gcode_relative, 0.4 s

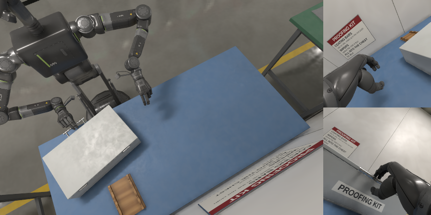R 372 -130 966, 87 16 -46, 46 9 89, 30, tips 15 24 124, 24 70 125, 6 69 125, -10 40 66, -21 39 59. L 468 315 1038, 34 -9 -94, -94 0 -34, 42, tips 15 -18 124, 24 -76 125, 6 -75 125, -10 -40 66, -21 -39 60. Base. Camera 943 236 2019, -36 14 -92, 49 87 -6

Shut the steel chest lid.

T1 G91 G1 X-13.9 Y-2.4 Z8.7 A0.0 B0.0 C0.0 S42.2
T1 M100 (thumb) 0.0 -4.7 0.0
T1 M100 (index) 0.0 4.2 0.0
T1 M100 (middle) 0.0 4.9 0.0
T2 G91 G1 X0.0 Y0.0 Z0.0 A0.0 B0.0 C0.0 S41.6
